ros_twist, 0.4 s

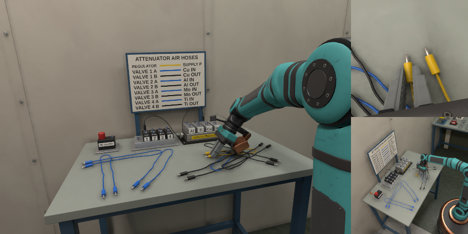R 640 -63 17, 10 54 -83, 98 -18 0, 11. Camera -80 308 380, 93 -27 -24, -29 -96 -4

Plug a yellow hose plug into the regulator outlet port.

twist: {linear: {x: 0.002, y: 0.017, z: 0.193}, angular: {x: -0.06, y: 0.01, z: 0.09}}
gripper: {position: 0.000}
